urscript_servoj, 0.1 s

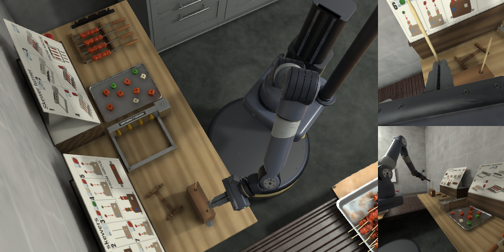R joints -24 41 99 86 -46 132, 600 67 208, 74 -46 -50, -53 -85 0, 2. Torso joints 525. Base. Camera 904 178 1621, -31 -23 -92, -62 78 2
servoj([-0.4207, 0.7153, 1.7210, 1.5027, -0.8047, 2.3071])
rq_move(250)
set_torso([0.525])
set_base([0.000, 0.000, 0.0000])

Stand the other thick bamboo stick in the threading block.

servoj([-0.4117, 0.7426, 1.7273, 1.4639, -0.8033, 2.3534])
rq_move(255)
